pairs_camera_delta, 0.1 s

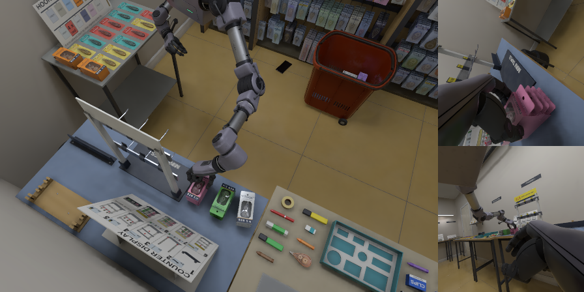R -192 -517 1446, 75 64 17, -23 49 -84, 22, tips 15 28 124, 22 66 125, 5 65 126, -11 40 66, -27 37 59. L -75 148 1062, -22 81 54, 90 39 -22, 50, tips 15 -13 124, 23 -79 125, 5 -79 125, -12 -41 59, -27 -38 54. Base. Camera 1072, -1 -48 -88

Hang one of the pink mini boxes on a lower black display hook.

R: thumb thumb_x=+0 thumb_y=+0 thumb_z=+0 index index_x=+0 index_y=+0 index_z=+0 middle middle_x=+0 middle_y=+0 middle_z=+0 ring ring_x=+0 ring_y=+0 ring_z=+0 little little_x=+0 little_y=+0 little_z=+0 | L: position x=+0 y=-7 z=-12 grip=-15 thumb thumb_x=+1 thumb_y=-15 thumb_z=-2 index index_x=-1 index_y=+9 index_z=-1 middle middle_x=+0 middle_y=+7 middle_z=-2 ring ring_x=+0 ring_y=+0 ring_z=-2 little little_x=+0 little_y=-1 little_z=-2
